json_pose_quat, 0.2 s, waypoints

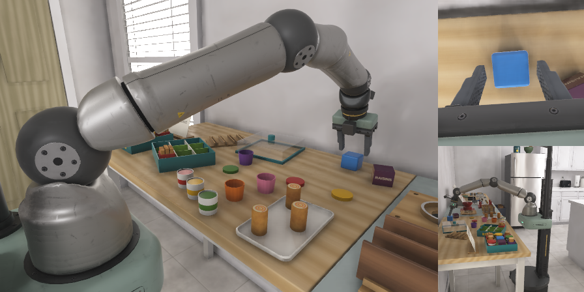R 797 -106 66, 34 1 -94, 3 -100 0, 64. Base. Camera -39 -409 339, 63 71 -31, 74 -67 -1
{"arm": {"position": [0.797, -0.106, 0.066], "rotation": [0.003, -0.985, -0.017, -0.173], "gripper": 0.064}, "base": [0.000, 0.000, 0.000]}

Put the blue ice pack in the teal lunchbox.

{"arm": {"position": [0.798, -0.105, 0.049], "rotation": [0.003, -0.985, -0.017, -0.174]}, "base": [0.000, 0.001, 0.000]}
